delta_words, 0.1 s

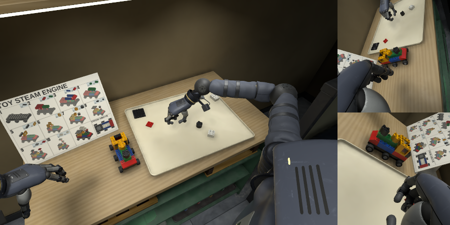R 46 723 651, -6 100 -2, -97 -6 -23, 12, tips 18 28 107, 18 67 108, 6 43 74, -10 41 66, -22 40 59. L -325 563 238, 0 100 0, -53 0 -85, 96, tips 15 12 123, 21 -106 124, 4 -106 125, -13 -107 122, -28 -104 102. Base. Camera 818, 1 71 71, 100 -2 0

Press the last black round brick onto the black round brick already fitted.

R right 48 down 8 away 25 ccw 16t500500500m500500500r500500500l501500501 L right 0 B500500500
